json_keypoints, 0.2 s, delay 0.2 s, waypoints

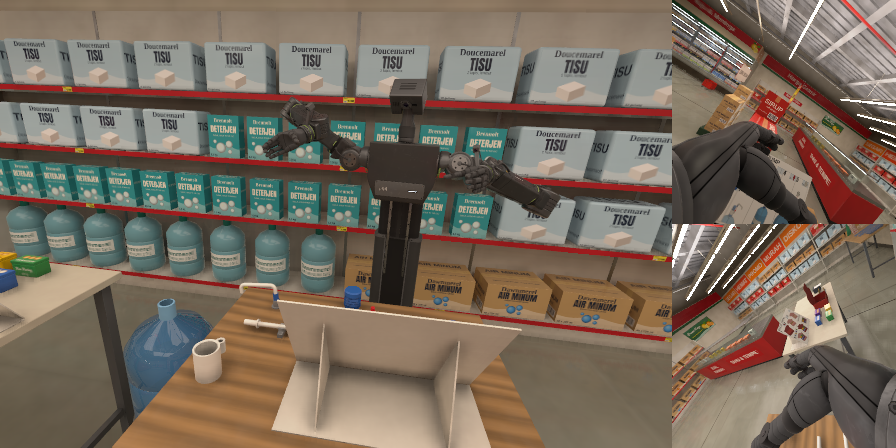R 501 -328 510, 94 23 -25, 17 -96 -24, 81, tips 13 -10 103, 18 89 104, 3 90 105, -11 90 102, -24 88 86. L 464 180 454, 51 -84 -17, -86 -49 -14, 81, tips 13 10 103, 18 -89 104, 3 -89 105, -11 -90 102, -24 -88 86. Base. Camera 1367 109 574, -92 -27 -30, -29 95 5
{"right": {"points": [388.0, -355.3, 540.6, 492.1, -279.6, 522.3, 509.2, -375.7, 498.0], "thumb": [12.5, -10.3, 103.3], "index": [17.8, 89.0, 104.3], "middle": [3.3, 89.6, 105.3], "ring": [-10.6, 89.9, 102.2], "little": [-23.7, 87.9, 85.8]}, "left": {"points": [402.5, 281.0, 474.5, 420.6, 155.1, 447.4, 507.0, 204.7, 461.2], "thumb": [12.6, 10.3, 103.3], "index": [17.8, -89.0, 104.3], "middle": [3.3, -89.5, 105.3], "ring": [-10.6, -90.1, 102.1], "little": [-23.7, -87.9, 85.8]}, "base": [0.0, 0.0, 0.000]}

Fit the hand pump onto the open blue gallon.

{"right": {"points": [402.1, -351.6, 537.0, 506.2, -275.9, 517.8, 523.1, -372.1, 493.6]}, "left": {"points": [416.3, 284.3, 469.3, 434.2, 158.3, 442.4, 520.7, 207.9, 455.5]}, "base": [55.2, 8.8, 0.109]}
